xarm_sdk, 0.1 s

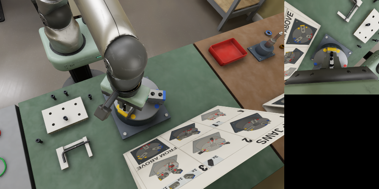R 517 83 148, 0 0 -100, -78 -63 0, 11. Base. Camera 692 3 618, -36 27 -89, 45 89 9
arm.set_servo_cartesian([517.4, 82.5, 148.0, 179.8, -0.1, -51.2])
arm.set_gripper_position(81)
base.move(0.0, 0.0, 0.0)

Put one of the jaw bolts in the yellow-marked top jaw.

arm.set_servo_cartesian([517.5, 82.6, 143.2, 179.9, -0.1, -51.2])
arm.set_gripper_position(0)
base.move(0.0, 0.1, 0.0)
